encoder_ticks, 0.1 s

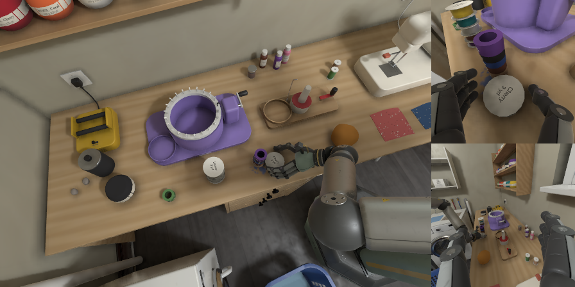R joints 23 34 5 120 -70 14 152, 517 -97 463, 30 95 -7, 95 -30 -1, 126, tips 0 -75 145, 23 74 147, 0 74 147, -23 74 147. L joints 35 65 -92 108 -2 -91 -143, 412 491 33, 37 75 -55, 82 -55 -19, 92, tips 0 55 145, 23 -54 147, 0 -54 147, -23 -54 147. Torso joints 791. Camera 207 730 834, 39 -4 -92, -27 -96 -7
2315,2432,2105,3416,1252,2208,3780,126,0,-75,145,23,74,147,0,74,147,-23,74,147,2446,2786,1006,3273,2026,1008,426,92,0,55,145,23,-54,147,0,-54,147,-23,-54,147,791

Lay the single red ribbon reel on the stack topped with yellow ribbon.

2315,2432,2105,3416,1252,2208,3780,126,0,-75,145,23,74,147,0,74,147,-23,74,147,2448,2784,1001,3268,2025,1013,431,92,0,56,145,23,-54,147,0,-54,147,-23,-54,147,791
